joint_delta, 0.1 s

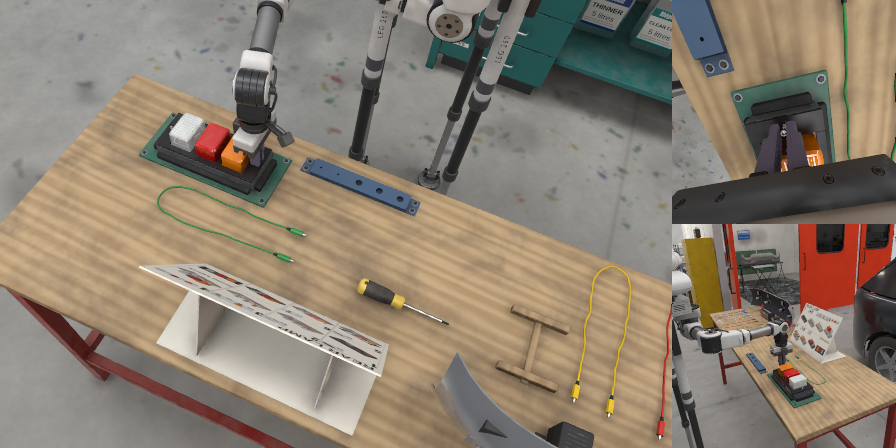R joints 98 94 -93 103 -87 87 -73, 586 -362 71, -1 0 -100, 98 -20 -1, 8. Torso joints 671. Base. Camera 1334 -111 1106, -52 -4 -86, -20 98 8

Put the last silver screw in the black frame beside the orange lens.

R500496495500495496500499
